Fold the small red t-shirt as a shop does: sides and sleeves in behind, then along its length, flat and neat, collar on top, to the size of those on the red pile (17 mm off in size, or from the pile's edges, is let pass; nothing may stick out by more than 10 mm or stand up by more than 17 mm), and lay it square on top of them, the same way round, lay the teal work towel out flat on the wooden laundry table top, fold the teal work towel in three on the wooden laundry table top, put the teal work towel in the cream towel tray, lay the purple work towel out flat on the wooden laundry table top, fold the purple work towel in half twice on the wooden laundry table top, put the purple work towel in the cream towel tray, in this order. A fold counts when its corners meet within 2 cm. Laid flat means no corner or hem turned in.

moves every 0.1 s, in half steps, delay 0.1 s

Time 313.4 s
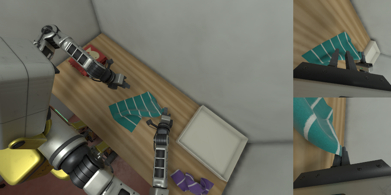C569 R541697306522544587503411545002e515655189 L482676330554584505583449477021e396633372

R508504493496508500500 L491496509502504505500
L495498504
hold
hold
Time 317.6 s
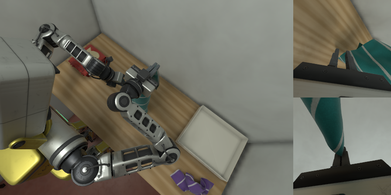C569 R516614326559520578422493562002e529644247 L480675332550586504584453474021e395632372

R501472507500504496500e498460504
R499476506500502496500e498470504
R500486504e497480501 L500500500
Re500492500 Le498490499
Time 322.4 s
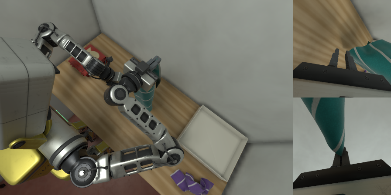C569 R516606328563517576423496564002e529634247 L480675331550586504584452474021e395631372

hold
hold
hold
hold
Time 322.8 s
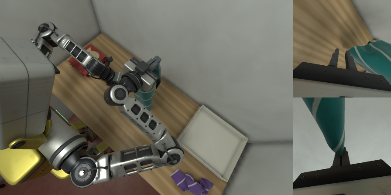C569 R516606328563517576423496564002e529634247 L480675331550586504584452474021e395631372

hold
hold
hold
hold
L498502504504504497500
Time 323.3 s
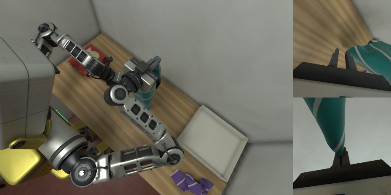C569 R516606328563517576423496564002e529634247 L480675331550586504584452474021e395631372

L495502506505508496500
L492502507505510494500
L495504506507512495500
L494504508508514493500
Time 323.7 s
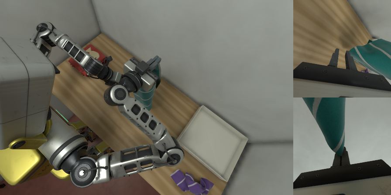C569 R516606328562517576423496564002e529634247 L479675333553584504580451467021e392631373

L494504508506514492503
L493506510509514491500
L493506510509516491500
L493506512509518491500
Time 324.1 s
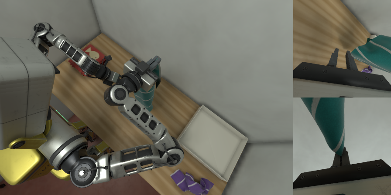C569 R516606328562517576423496564002e529634247 L477676335559581504573449455024e387633375

L493506512510518489500
L494506511510520489500
L494506511510520489503
L494508511511520488500
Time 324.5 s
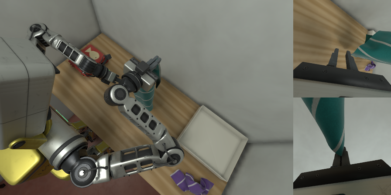C569 R516606328562517576423496564002e529634247 L476677337564577501563447443024e381636376

L494508511513522489500
L494508511513522489500
L497510510514522487500
L500510509512524486500
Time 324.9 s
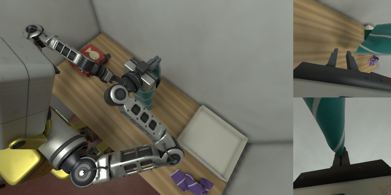C569 R516606328562517576423496564002e529634247 L475679339571570496546449428027e374639377

L500510509512524486503
L500510509514524487500
L503510508514524487500e482498500
L505512507514522487500
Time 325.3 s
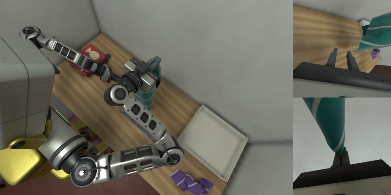C569 R516606328562517576423496564002e529634247 L475682341577563489527453416030e368641377

L505510507514520482500
L503510506515518481500
L506512505515518481504
L508512506514518482500
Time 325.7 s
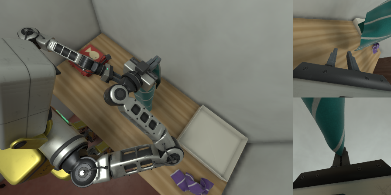C569 R516606328562517576423496564002e529635247 L476684343582554484508460409031e364643376

L508512506514518482500
L509512505512516481500
L509512505512516481500
L509512505514516482500
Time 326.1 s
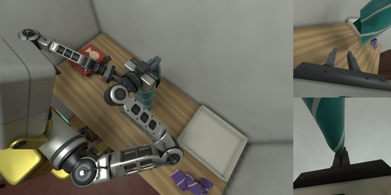C569 R516606328562517576423496564002e529635247 L478687344587544477491469405034e363645376

L510512503513516484503
L510512503511516483500
L512512504511514483500
L510512503510514485500
